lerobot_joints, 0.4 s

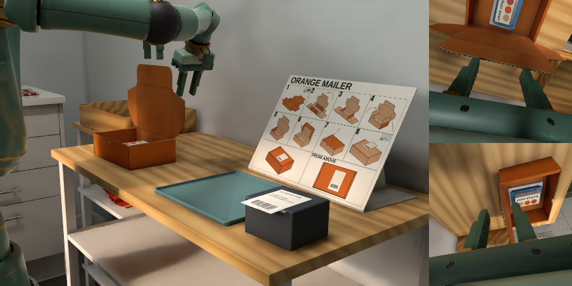R joints 87 22 -78 65 125 -96 -22, 585 -85 223, -1 37 -93, -100 -3 0, 34. L joints 104 13 -88 59 136 -120 90, 580 92 317, 0 0 -100, -4 100 0, 60. Torso joints 364. Base. Camera -161 -1230 375, 58 79 -22, 80 -59 0
{"right_j1.pos": 86.7, "right_j2.pos": 22.2, "right_j3.pos": -78.4, "right_j4.pos": 65.1, "right_j5.pos": 124.9, "right_j6.pos": -95.6, "right_j7.pos": -22.2, "right_grip.pos": 31, "left_j1.pos": 103.5, "left_j2.pos": 12.6, "left_j3.pos": -87.8, "left_j4.pos": 59.1, "left_j5.pos": 135.8, "left_j6.pos": -120.0, "left_j7.pos": 90.2, "left_grip.pos": 55, "t1.pos": 364.2, "forward.pos": 0.0, "left.pos": 0.0, "turn_left.pos": 0.0}

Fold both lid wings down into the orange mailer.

{"right_j1.pos": 86.7, "right_j2.pos": 22.2, "right_j3.pos": -78.4, "right_j4.pos": 65.3, "right_j5.pos": 124.8, "right_j6.pos": -95.5, "right_j7.pos": -22.0, "right_grip.pos": 31, "left_j1.pos": 101.7, "left_j2.pos": 13.7, "left_j3.pos": -88.1, "left_j4.pos": 61.7, "left_j5.pos": 133.2, "left_j6.pos": -118.0, "left_j7.pos": 89.9, "left_grip.pos": 55, "t1.pos": 364.2, "forward.pos": 0.0, "left.pos": 0.0, "turn_left.pos": 0.0}
